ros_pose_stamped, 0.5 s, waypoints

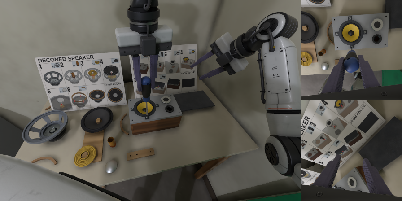R 651 -34 251, 37 51 -78, -27 -74 -62, 57. L 431 136 294, 1 1 -100, 56 -83 0, 33. Base. Head 18 46. Camera 146 25 536, 66 22 -72, 31 -95 0
right_pose: {position: {x: 0.6515, y: -0.0344, z: 0.2505}, orientation: {x: -0.922, y: 0.193, z: -0.135, w: 0.306}}
right_gripper: {position: 0.0565}
left_pose: {position: {x: 0.4309, y: 0.1355, z: 0.2939}, orientation: {x: -0.955, y: -0.295, z: -0.004, w: 0.002}}
left_gripper: {position: 0.0330}
base: {forward: 0.0000, left: 0.0000, turn_left: 0.000}
head: {pan: 0.318, tilt: 0.801}

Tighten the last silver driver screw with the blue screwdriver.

right_pose: {position: {x: 0.6519, y: -0.0343, z: 0.2505}, orientation: {x: -0.922, y: 0.193, z: -0.135, w: 0.306}}
left_pose: {position: {x: 0.4314, y: 0.1364, z: 0.2909}, orientation: {x: -0.977, y: 0.212, z: -0.002, w: 0.002}}
left_gripper: {position: 0.0011}
base: {forward: 0.0000, left: -0.0001, turn_left: 0.000}
head: {pan: 0.317, tilt: 0.801}
